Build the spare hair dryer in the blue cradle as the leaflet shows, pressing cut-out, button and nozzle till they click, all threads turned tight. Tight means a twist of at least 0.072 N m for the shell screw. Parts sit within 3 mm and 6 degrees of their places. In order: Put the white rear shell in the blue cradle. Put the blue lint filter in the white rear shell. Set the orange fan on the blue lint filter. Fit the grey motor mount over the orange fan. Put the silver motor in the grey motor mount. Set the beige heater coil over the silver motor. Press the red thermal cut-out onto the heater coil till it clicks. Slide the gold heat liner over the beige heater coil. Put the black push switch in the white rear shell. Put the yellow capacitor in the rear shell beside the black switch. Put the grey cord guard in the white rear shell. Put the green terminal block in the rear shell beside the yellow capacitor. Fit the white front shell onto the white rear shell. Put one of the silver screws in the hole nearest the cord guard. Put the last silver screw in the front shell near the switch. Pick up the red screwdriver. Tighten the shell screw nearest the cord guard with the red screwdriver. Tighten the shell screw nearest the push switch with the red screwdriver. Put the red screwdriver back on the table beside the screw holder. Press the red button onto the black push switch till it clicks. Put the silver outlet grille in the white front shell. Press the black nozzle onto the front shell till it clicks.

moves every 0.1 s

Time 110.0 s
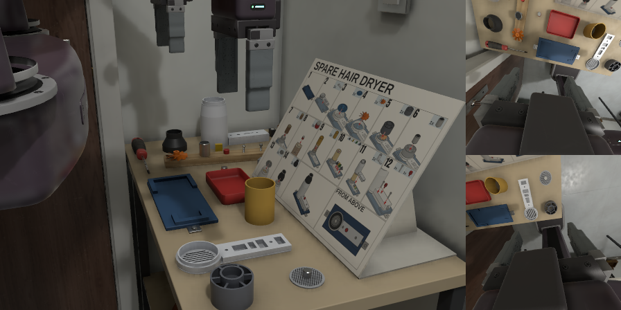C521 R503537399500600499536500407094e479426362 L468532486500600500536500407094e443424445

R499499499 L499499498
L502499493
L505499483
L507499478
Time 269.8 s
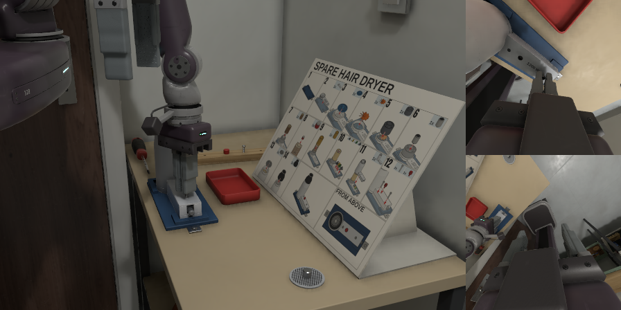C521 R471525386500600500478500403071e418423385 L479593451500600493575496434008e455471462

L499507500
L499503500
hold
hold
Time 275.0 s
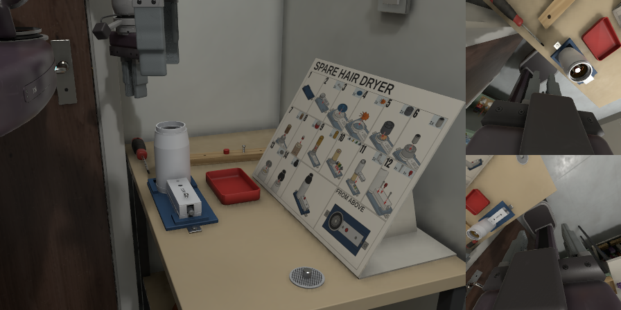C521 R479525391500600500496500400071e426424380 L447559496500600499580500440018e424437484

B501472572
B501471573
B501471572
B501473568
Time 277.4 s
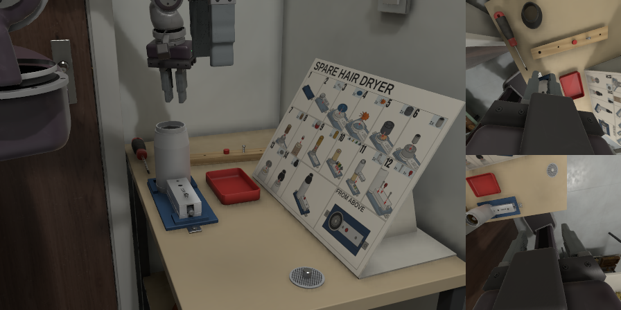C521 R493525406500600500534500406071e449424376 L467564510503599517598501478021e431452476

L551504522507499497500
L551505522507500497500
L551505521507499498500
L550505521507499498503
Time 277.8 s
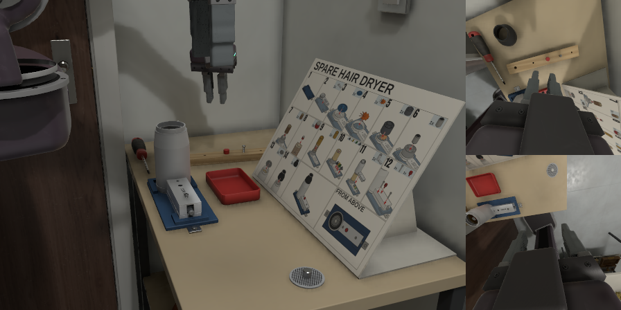C521 R493525406500600500534500406071e448424376 L493567522504596527598501480021e443465479

L545508519507499498500
L537512516506500498500
L523516510504500498500
L510517504
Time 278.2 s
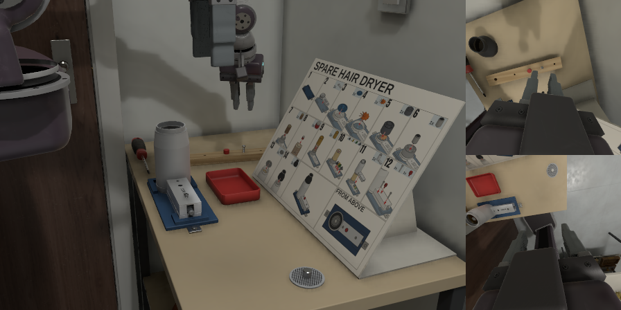C521 R493525406500600500534500406071e448424375 L506574528505594534598501481024e452480480

L503511501
hold
hold
hold
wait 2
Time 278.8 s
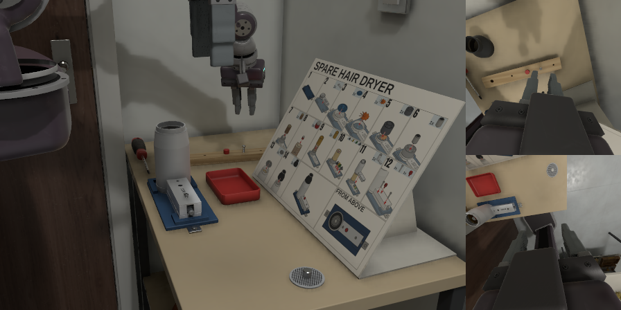C521 R493525406500600500534500406071e448424375 L507576528506594534598500481024e452483480

L498499500
hold
hold
hold
R499502500e500504500 L499501499e500502501
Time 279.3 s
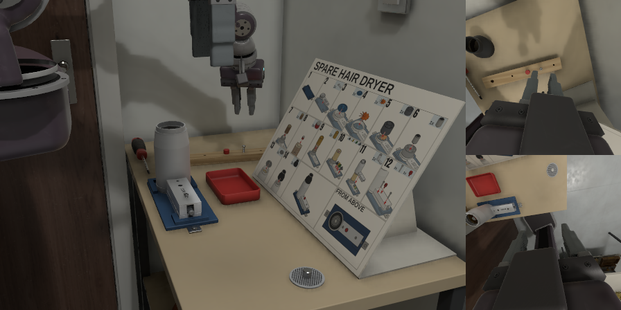C521 R493525406500600500534500406071e448424375 L506576528506594534598500481024e452483480

R499508500e500510500 L499507499e500508501
R499516499e501516501 L499516500e500517501
R499521499e503519502 L499521500e501522501
R499521500e503519502 L499521500e500522501
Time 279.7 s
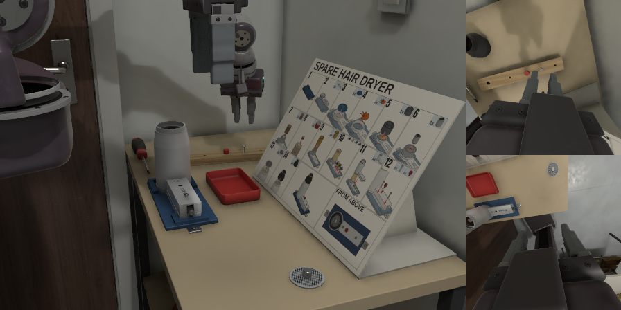C521 R493531405500600500535500406071e449430376 L506581528506594534598500481024e452489481

R499519500e501518501 L499518500e500519501
R499515499e499518499 L499515499e500517500
R499508499e497515498 L499508499e499511500
hold
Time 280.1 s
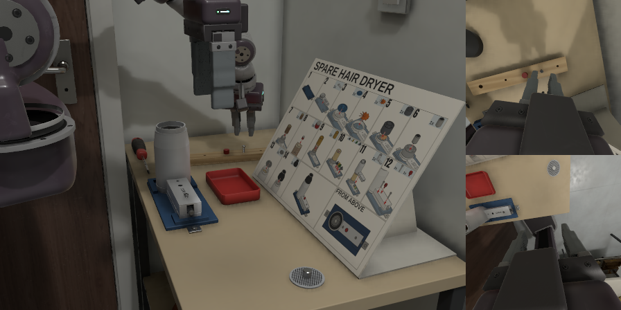C521 R493539406500600500534500406071e448437375 L506589528506594534598500481024e452496480

hold
hold
hold
L498510500
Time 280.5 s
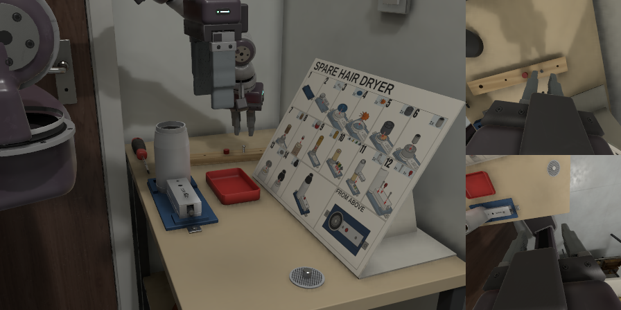C521 R493539406500600500534500406071e448438375 L506589528506594534598500481024e452496480

L497520500
L498523500499500499500
L499520501
L498511500
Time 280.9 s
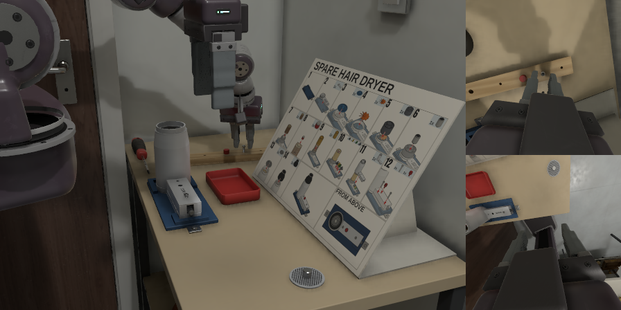C521 R493539406500600500534500406071e448438375 L506598528507594533598500481024e453503482

L498503499
hold
hold
L499499500500500500476
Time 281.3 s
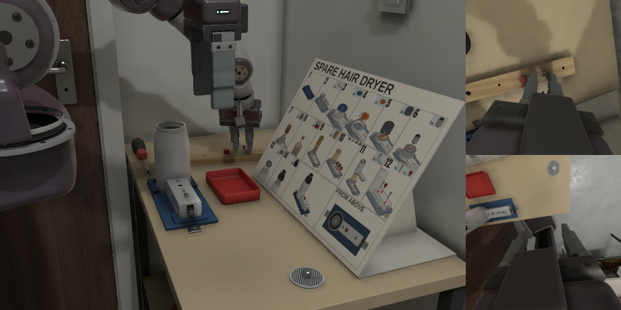C521 R493539405500600500534500406071e448438375 L506599528507594533598499481024e453503482

R499499500
hold
hold
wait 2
L500488500
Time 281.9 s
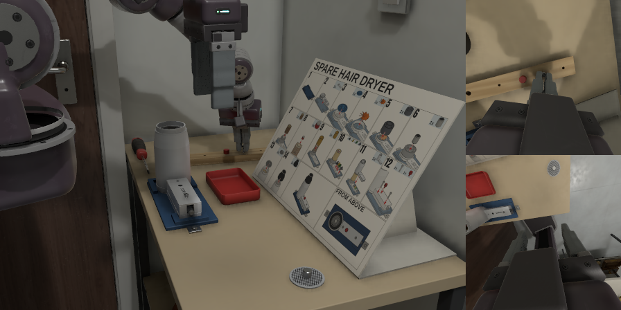C521 R493539406500600500534500406071e448438375 L506599528507594533598500481007e453503482

L499475499
L496465492500498500500
L492462482500495500500
L486471467500491501500
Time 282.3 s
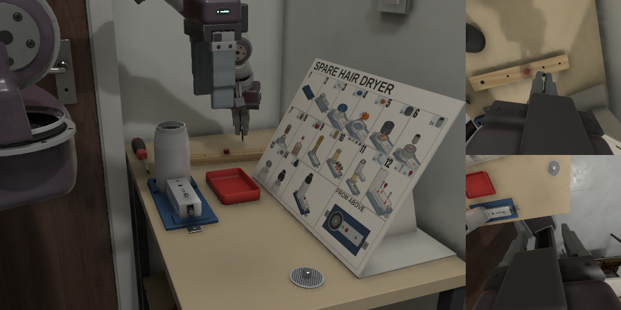C521 R493539406500600500534500406071e448438375 L504586525507594534599499484007e451491479

L481484454500488501500
L479492448500487500500
L479495447499486500500
L478495447499486501500
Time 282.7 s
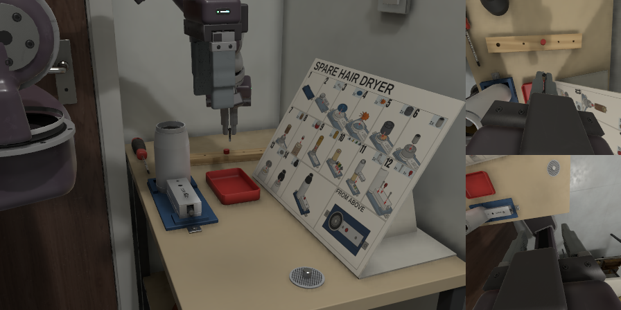C521 R493539405500600500534500406071e448438375 L497581503500594535600498503007e448480466

L478495447499487501500
L476496448499488500500
L474496450499489500500
L469495454499488500500
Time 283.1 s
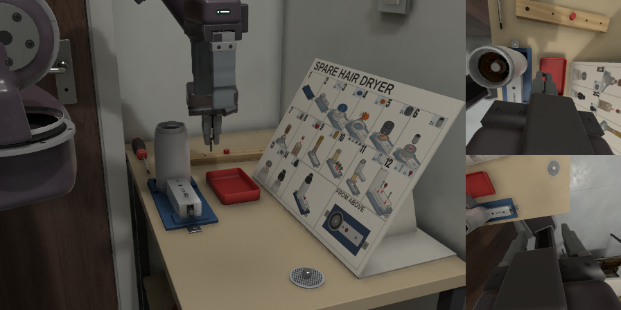C521 R493539405500600500534500406071e448438375 L487579481495594534598498521007e444474454

L465498461499487500500
L465508475499492501500
L469518488
L481521496
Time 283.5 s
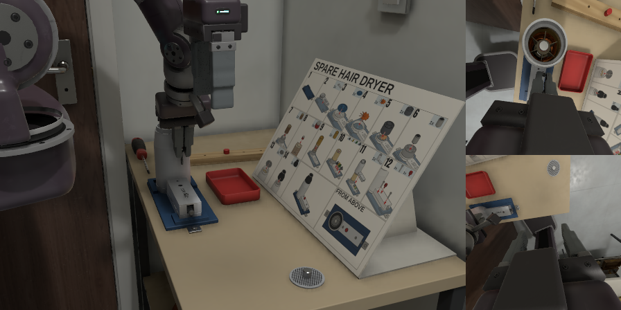C521 R493539405500600500534500406071e448438375 L473582469491594533595499532007e439471448

L493518499
L499511500
L499505500
hold
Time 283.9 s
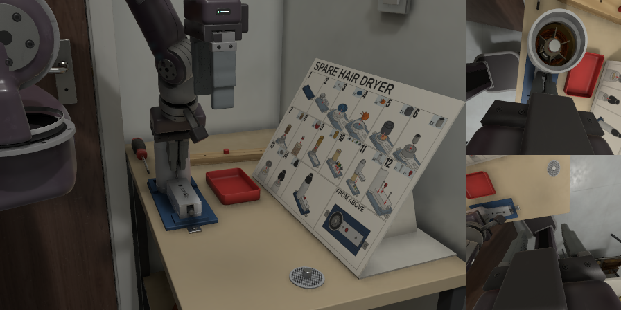C521 R493539406500600500534500406071e448438375 L472588469490594532595499532007e441475448

hold
hold
hold
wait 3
L500504501500500501500
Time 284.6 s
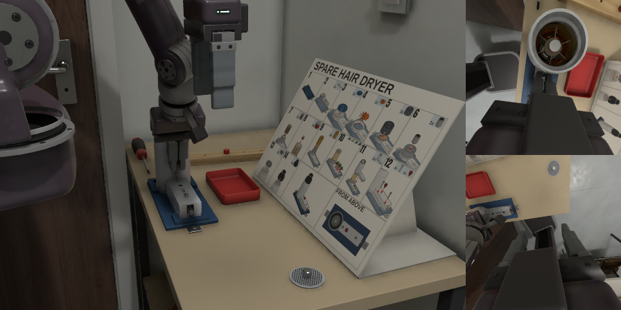C521 R493539405500600500534500406071e448438375 L472588469490594532595499532007e441475448

L501508501500500502500
L500508501
L499506500
L499503500
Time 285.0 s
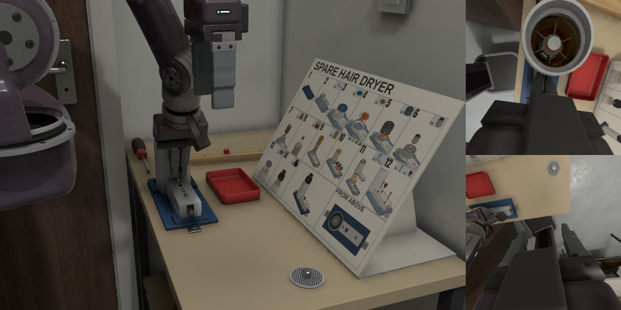C521 R493539406500600500534500406071e448438375 L472592469488594532595501532007e443478448

hold
hold
L499504499
L499509498
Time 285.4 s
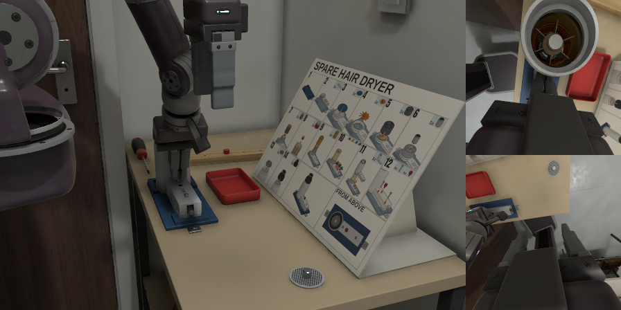C521 R493539406500600500534500406071e448438375 L472593469488594532595501532007e443479448

L499509499
L500505500
hold
L499500500
hold
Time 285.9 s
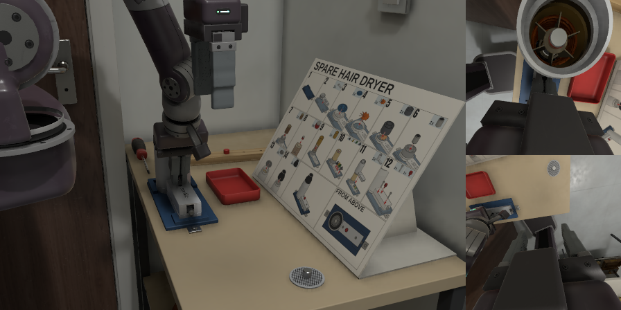C521 R493539406500600500534500406071e448438375 L472595469488594532595501532007e444481448

hold
hold
L499499500499500500511
hold
hold
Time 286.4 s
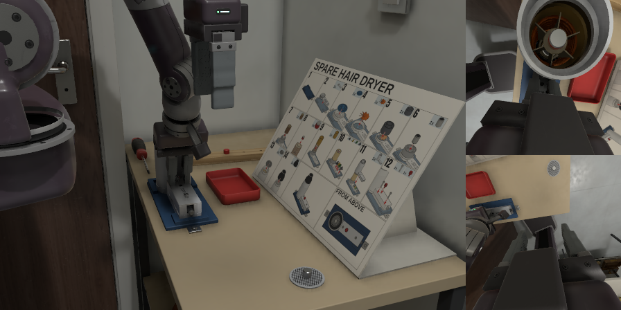C521 R493539406500600500534500406071e448438375 L472595469488594531595501532018e444481448

hold
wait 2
L498499500501500500500
hold
L498499501501500499500
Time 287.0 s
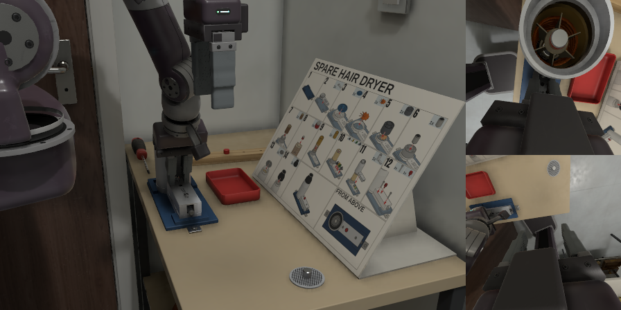C521 R493539406500600500534500406071e448438375 L472595469488594532595501532018e444481448

hold
L499500500
hold
L499499500500500500482
hold
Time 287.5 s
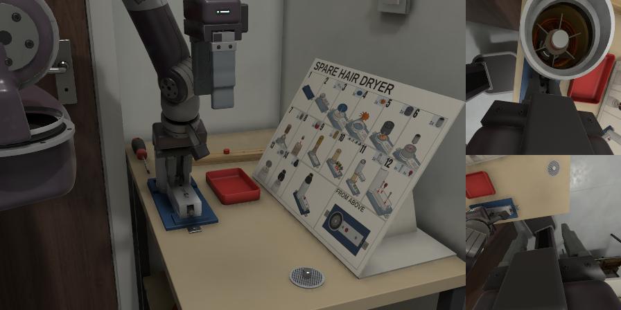C521 R493539406500600500534500406071e448438375 L472595469489594533595500532018e444481448

hold
hold
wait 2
L500500499
L501500498
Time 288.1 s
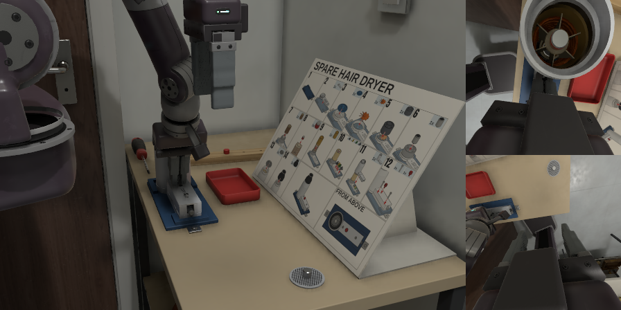C521 R493539406500600500534500406071e448438375 L472595469489594533595500532008e444481448

hold
hold
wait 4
L499499500500500500510
hold
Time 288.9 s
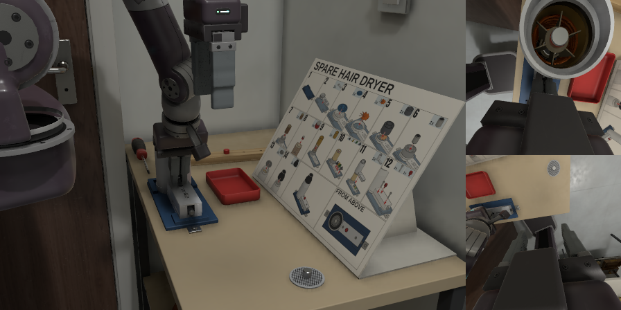C521 R493539406500600500534500406071e448438375 L472595468489594533595500532008e444481448

hold
hold
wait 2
L499486500
L499470500
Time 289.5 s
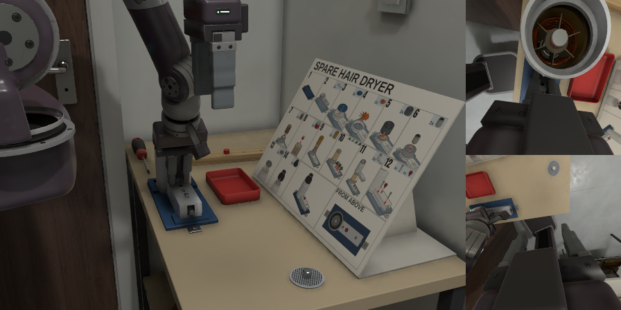C521 R493539406500600500534500406071e448438375 L472593468489594533595500532018e443479448

L499457500
L498449501
L497448504499504502500
L495454508497509504500
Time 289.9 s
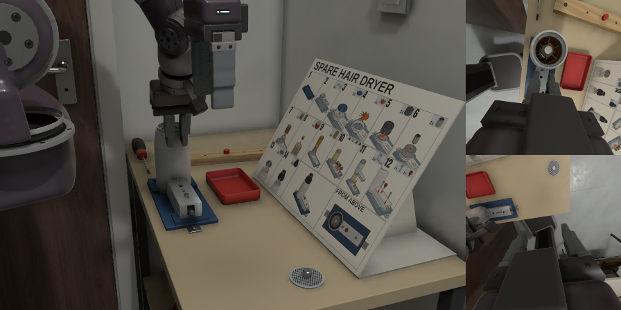C521 R493539405500600500534500406071e448438376 L472573469490594532596501529018e434464448

L493468512495519508500
L491481515493529511500
L490491517491533512500
L490497519491533511500
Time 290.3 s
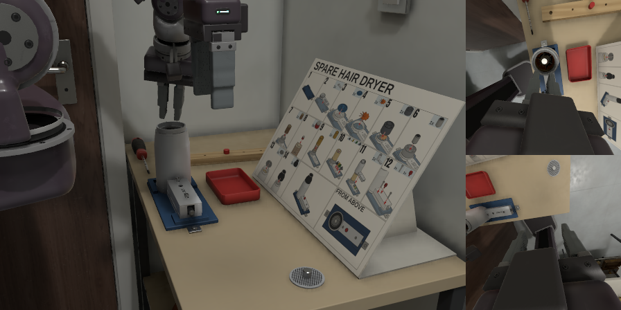C521 R493539405500600500534500406071e448438375 L469563475488596526598515490018e429457453

L489499519491533511500
L489499519491533510500
L489500519490534509500
L489500519490534508500
